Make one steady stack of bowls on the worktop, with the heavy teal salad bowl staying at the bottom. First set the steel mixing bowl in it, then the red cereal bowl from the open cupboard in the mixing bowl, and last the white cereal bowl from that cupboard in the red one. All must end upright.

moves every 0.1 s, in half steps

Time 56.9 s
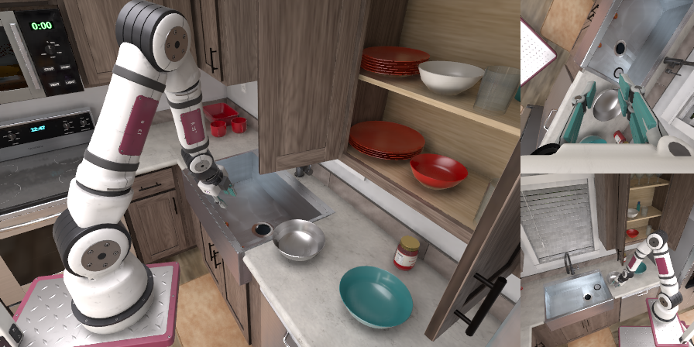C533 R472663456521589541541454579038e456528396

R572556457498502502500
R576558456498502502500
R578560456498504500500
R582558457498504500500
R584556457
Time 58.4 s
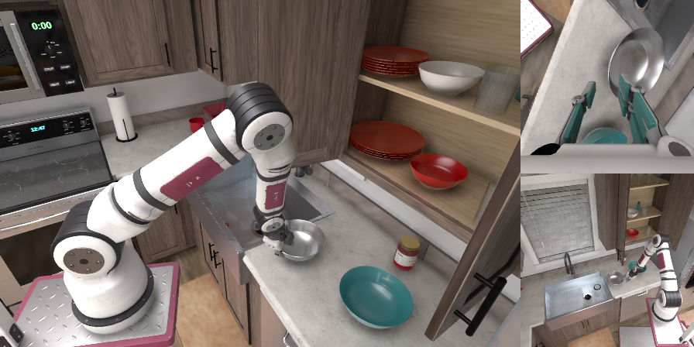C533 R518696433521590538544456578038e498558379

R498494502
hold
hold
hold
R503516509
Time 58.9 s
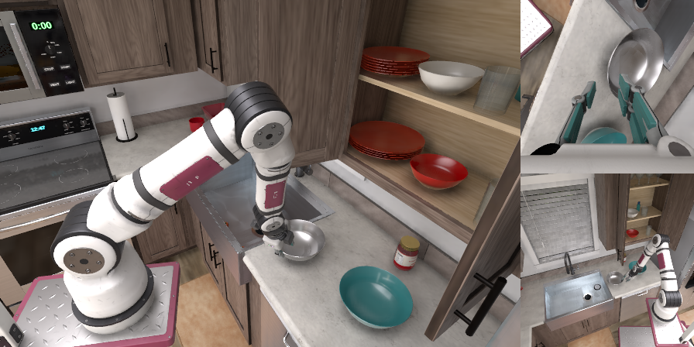C533 R518695433521590538544456578038e498557379

R509534520
R512544526
R512544524
R511542520
R509536516
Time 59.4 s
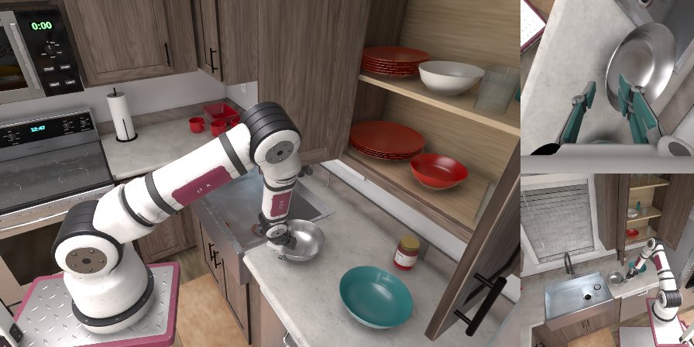C533 R521708439521590538544456578038e503569385

R506528515
R504522513
R503512507
hold
hold
hold
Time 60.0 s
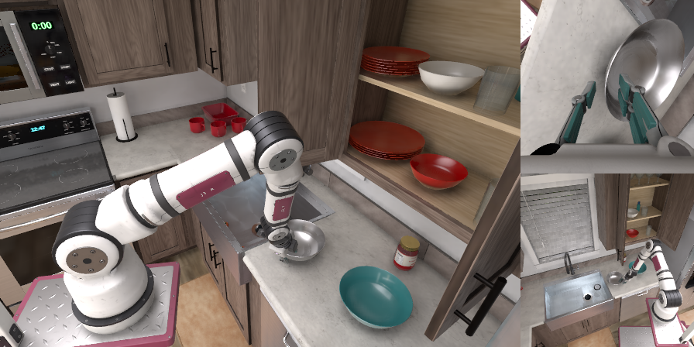C533 R522712441521590538544456578038e505574388

R498496500500500500462
hold
hold
R498498500
hold
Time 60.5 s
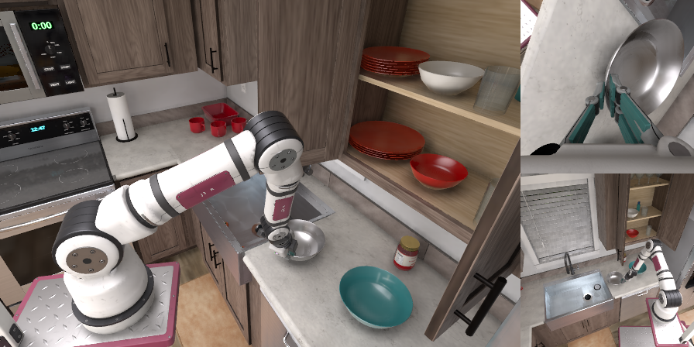C533 R522712441521590538544456578007e505574388

hold
R498486498500502500500
R501466496500506500500
R507436495500510500500
R510408490500514502500
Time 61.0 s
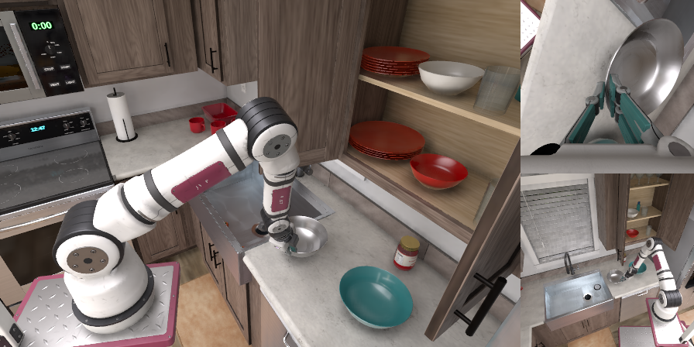C533 R523703440522591536549458576007e502567388

R518396479500520502500
R526398466500526502500
R538412454498532502500
R551434440498536500500
R560456433500536500500
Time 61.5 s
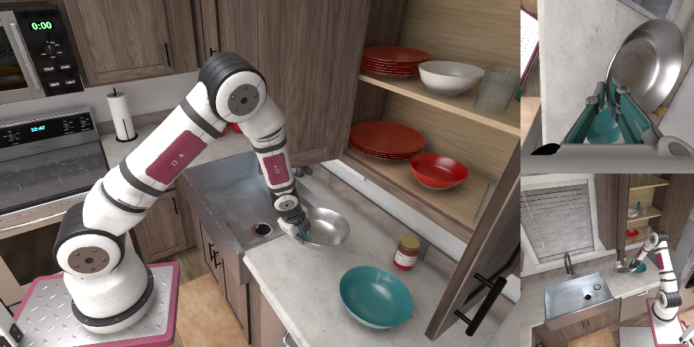C533 R533681428529592526570461560007e487546386

R566474424500536500500
R568486420500538500500
R571492419500538500500
R571496417498536500500
R569500418498536498500
